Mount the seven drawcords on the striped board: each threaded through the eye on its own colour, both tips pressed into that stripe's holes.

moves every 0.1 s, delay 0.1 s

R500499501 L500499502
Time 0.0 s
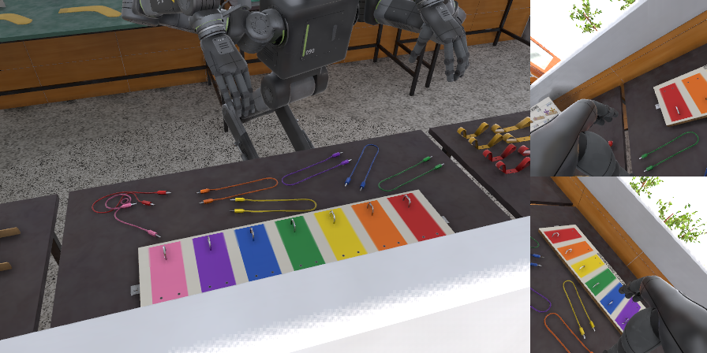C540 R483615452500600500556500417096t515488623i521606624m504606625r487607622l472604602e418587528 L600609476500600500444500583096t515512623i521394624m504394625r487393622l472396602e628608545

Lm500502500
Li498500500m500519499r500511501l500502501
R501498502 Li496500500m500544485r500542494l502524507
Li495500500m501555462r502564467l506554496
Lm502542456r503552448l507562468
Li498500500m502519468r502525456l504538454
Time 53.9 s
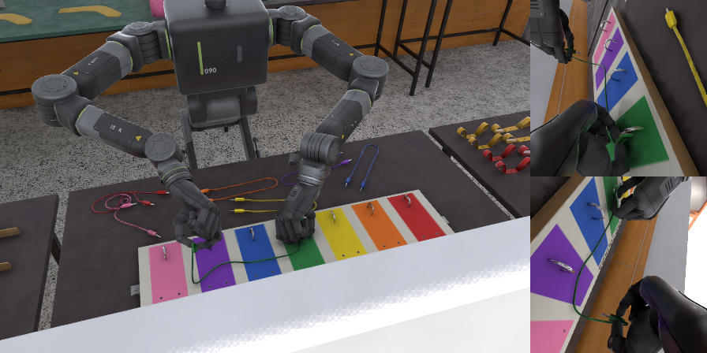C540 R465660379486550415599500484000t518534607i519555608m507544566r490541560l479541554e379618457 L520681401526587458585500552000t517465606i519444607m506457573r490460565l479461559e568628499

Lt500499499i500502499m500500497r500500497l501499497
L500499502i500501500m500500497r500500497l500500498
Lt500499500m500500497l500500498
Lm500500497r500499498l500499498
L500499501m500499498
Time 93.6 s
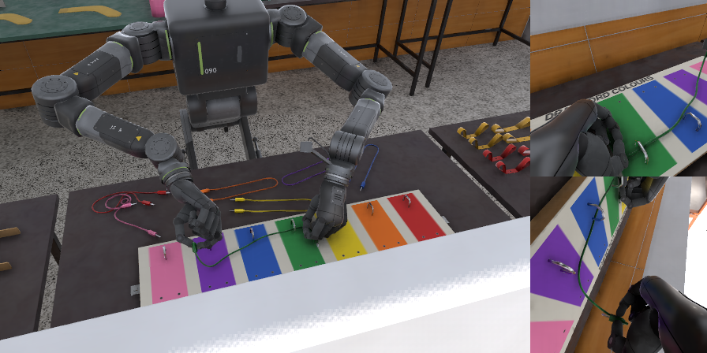C540 R465660379486549414599500484000t517534607i519555608m507544566r490541560l479541554e379619457 L523680408450587493487500599000t518461606i520449608m506456568r490459561l479460555e574643509

Lt501494497m500500497r500499497
Lt501496498i500503498m500500497l501499498
Lt500499500i498501500m500499498r500499498l500499498
Lt500499499m500499500r500499500l501500500
Li499501499m500500502r500500501l500501501
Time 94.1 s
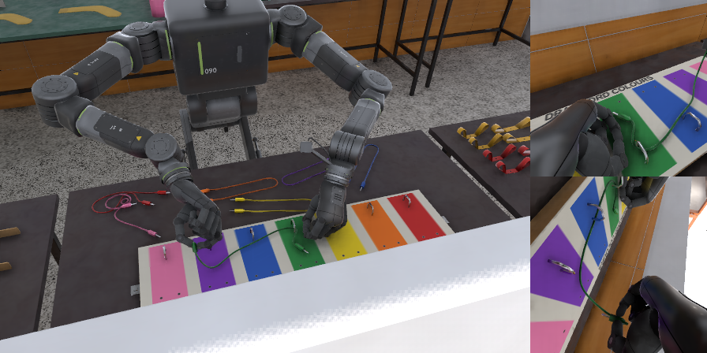C540 R465660379486549414599500484000t517534607i519555608m507544566r490541560l479541554e379619457 L523680408450587493487500599000t518461606i520449608m506456565r490458558l478458552e574643509

Li500501499r500501502
Lm500500502l500501501
hold
Lm500500501r500500501
L500497500500503498500l500500501
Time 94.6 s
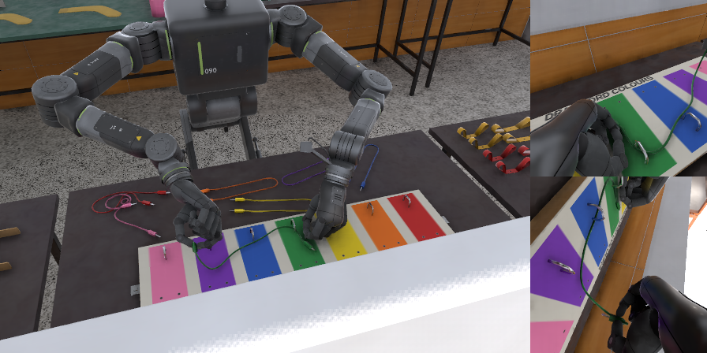C540 R465660379486549414599500484000t517534607i519555608m507544566r490541560l479541554e379619457 L523680408450587493487500599000t518461606i520449607m506456567r490459560l478460554e574643509

L500495499499507495500
L500493498499510493500
L501493497499513491500
L501492496499514491500l501500500
L501491496498515490500
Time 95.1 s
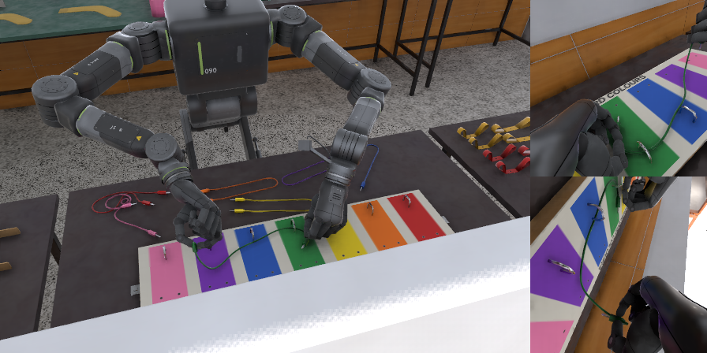C540 R465660379486549414599500484000t517534607i519555608m507544566r490541560l479541554e379619457 L524678407459591499502502600000t518461606i520449607m506456568r490459560l478460555e572640506

L500491496498515490500
L500491496498515490500
L500492496499514490500e488487487
L501492496499513490500e489487488
L501493497499511492500e489490490
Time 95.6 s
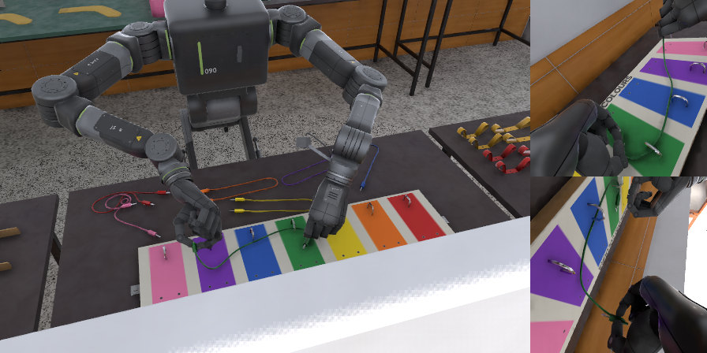C540 R465660379486549414599500484000t517534607i519555608m507544566r490541560l479541554e379619457 L525675404478597506530501595000t518461606i520449607m506456568r490459560l479460555e566633499

L500495498499509494500e491493492
L500495499499506497500
hold
hold
hold
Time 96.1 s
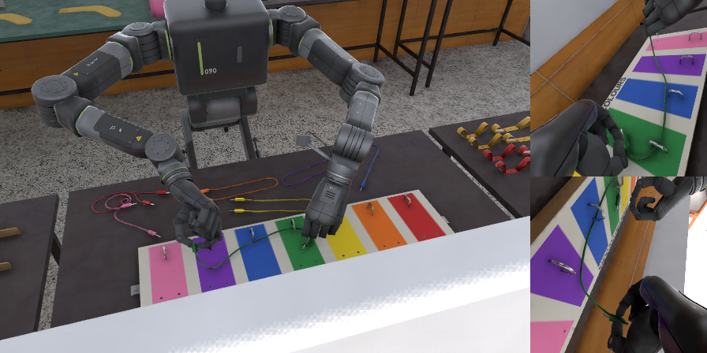C540 R465660379486549414599500484000t517534607i519555608m507544566r490541560l479541554e379619457 L525674403484598507539500592000t518461606i520449607m506456568r490459560l479460555e564632497

L501499501500496502500
L502499500501492505500
L502500499501488508500
L503500499501486509500
L503500499501485509500
L502498499501485510500
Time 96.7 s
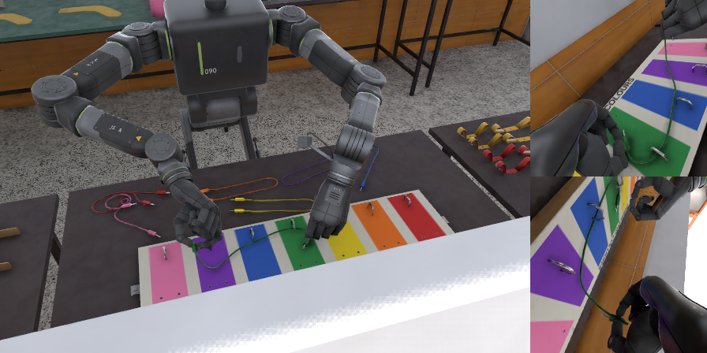C540 R465660379486549414599500484000t517534607i519555608m507544566r490541560l479541554e379619457 L525674403474596505525502597000t518461606i520449607m506456568r490459561l479460555e566633499

L502499499501485510500
L503500500501486510500
L502499500501486509500
L502499499501487509500
L502499500501489507500
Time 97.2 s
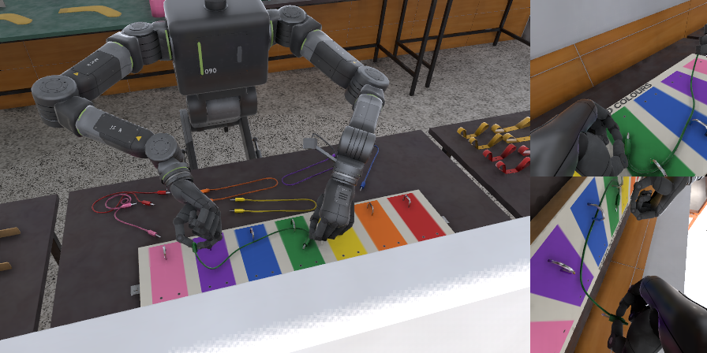C540 R465660379486549414599500484000t517534607i519555608m507544566r490541560l479541554e379619457 L526673401456590497497502600000t518461606i520449607m506456568r490459560l479460555e570637503

L501500500501492506500
hold
L500499501500498501500
hold
Li500502499
